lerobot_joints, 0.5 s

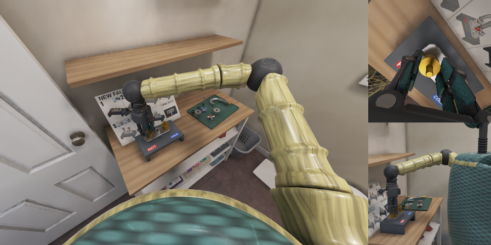R joints 102 8 84 109 -80 -83 -152, 537 216 127, 0 0 -100, 95 -32 0, 36. Torso joints 586. Base. Head 3 46. Camera 131 4 616, 70 4 -72, 5 -100 0
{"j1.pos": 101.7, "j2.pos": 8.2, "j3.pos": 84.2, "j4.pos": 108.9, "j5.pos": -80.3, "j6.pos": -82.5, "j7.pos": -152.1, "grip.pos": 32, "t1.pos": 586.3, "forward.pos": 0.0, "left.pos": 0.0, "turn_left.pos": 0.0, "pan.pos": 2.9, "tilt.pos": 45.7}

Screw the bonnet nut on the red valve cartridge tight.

{"j1.pos": 104.5, "j2.pos": 7.7, "j3.pos": 81.6, "j4.pos": 108.8, "j5.pos": -78.2, "j6.pos": -79.6, "j7.pos": -102.8, "grip.pos": 22, "t1.pos": 585.9, "forward.pos": 0.0, "left.pos": 0.0, "turn_left.pos": 0.0, "pan.pos": 3.0, "tilt.pos": 45.7}
